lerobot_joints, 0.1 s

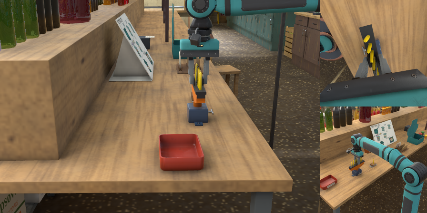R joints -5 0 94 0 86 84, 658 49 1018, 0 0 -100, 98 18 0, 30. Camera 575 1139 1290, 17 -93 -31, -98 -18 -1
{"j1.pos": -4.7, "j2.pos": 0.1, "j3.pos": 93.6, "j4.pos": 0.0, "j5.pos": 86.2, "j6.pos": 84.2, "grip.pos": 27}

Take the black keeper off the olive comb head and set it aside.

{"j1.pos": -4.7, "j2.pos": 0.1, "j3.pos": 93.6, "j4.pos": 0.0, "j5.pos": 86.2, "j6.pos": 84.2, "grip.pos": 10}
